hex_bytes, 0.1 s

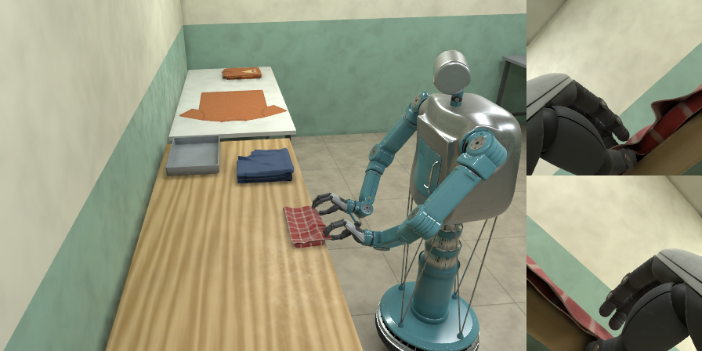R 208 999 1600, -94 32 -8, -32 -95 -3, 24, tips 14 17 125, 21 59 125, 4 54 125. L 232 997 1398, -95 32 -7, 31 95 2, 8, tips 16 -34 124, 21 -58 125, 4 -54 126. Base. Camera 1018, -1 46 89, 100 2 0

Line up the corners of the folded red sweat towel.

800800800800800800EF68008008008007EA8018007EC801800800800800800800FFF8007EB80080081680180081A801800800800
